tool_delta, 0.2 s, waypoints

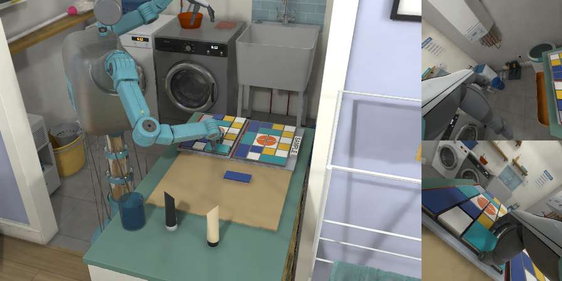R 17 1041 1641, 5 99 16, 31 -17 93, 49, tips 15 15 125, 21 78 126, 4 79 125. L -49 587 2111, 0 100 0, -89 0 -45, 96, tips 15 12 123, 21 -106 124, 4 -106 125. Base. Camera 1084, -1 52 85, 100 1 0

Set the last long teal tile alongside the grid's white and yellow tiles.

R500500500500500500486t500504499i500497500m500498500 L500500500 B500500500
